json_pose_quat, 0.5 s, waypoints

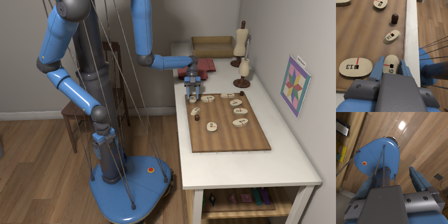R 92 -216 771, 0 0 -100, -27 -96 0, 94. L 306 322 835, 34 -62 -71, -88 -48 0, 43. Base. Camera 835 -899 1683, -40 71 -58, 88 48 -3
{"right": {"position": [0.092, -0.216, 0.771], "rotation": [0.000, -0.991, 0.135, 0.000], "gripper": 0.094}, "left": {"position": [0.306, 0.322, 0.835], "rotation": [0.196, 0.793, -0.473, 0.329], "gripper": 0.043}, "base": [0.000, 0.000, 0.000]}

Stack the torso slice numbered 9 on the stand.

{"left": {"position": [0.318, 0.363, 0.885], "rotation": [0.168, 0.878, -0.382, 0.235], "gripper": 0.041}}
